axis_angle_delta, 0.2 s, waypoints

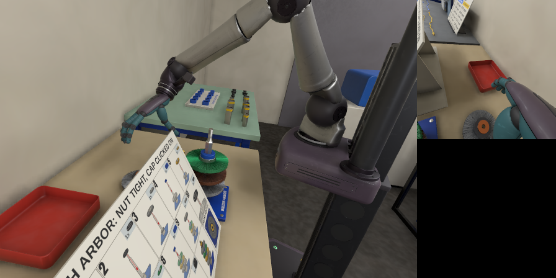R 479 317 175, -26 14 -96, 42 91 2, 96, tips 15 -31 112, 21 123 112, 4 125 113, -13 125 110, -29 121 89. Base. Camera 61 796 478, 40 -82 -41, -87 -48 11

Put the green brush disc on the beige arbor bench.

position: -4.1 -1.3 5.8; rotation: 0.07 0.35 0.93 3.2; thumb: 0.0 0.0 0.0; index: 0.0 0.0 0.0; middle: 0.0 0.0 0.0; ring: 0.0 0.0 0.0; little: 0.0 0.0 0.0
base: 0.0 0.0 0.0
